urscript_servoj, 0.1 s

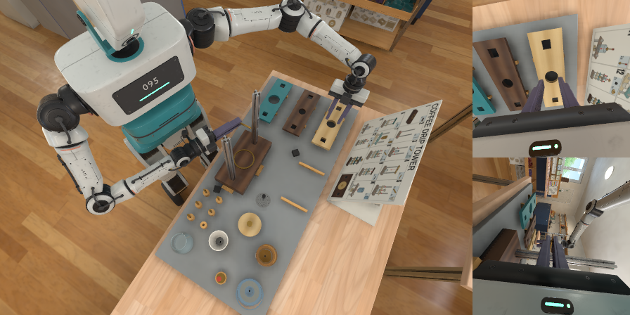R joints 28 23 -85 110 25 0 -84, 254 211 156, 10 100 0, 0 0 100, 7. L joints 72 71 -83 62 -81 77 -80, 468 554 83, 5 -15 -99, 94 35 0, 38. Torso joints 388. Base. Camera 668 -91 970, -34 22 -91, 64 77 -5
servoj([0.4932, 0.4011, -1.4828, 1.9220, 0.4285, 0.0030, -1.4736]) # right
rq_move(242) # right
servoj([1.2607, 1.2305, -1.4475, 1.0798, -1.4216, 1.3459, -1.4037]) # left
rq_move(180) # left
set_torso([0.388])
set_base([0.000, 0.000, 0.0000])

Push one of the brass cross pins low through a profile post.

servoj([0.4822, 0.3931, -1.4671, 1.9150, 0.4239, -0.0042, -1.4758]) # right
rq_move(254) # right
servoj([1.2608, 1.2313, -1.4473, 1.0812, -1.4216, 1.3458, -1.4032]) # left
rq_move(108) # left
set_base([0.000, 0.000, 0.0002])
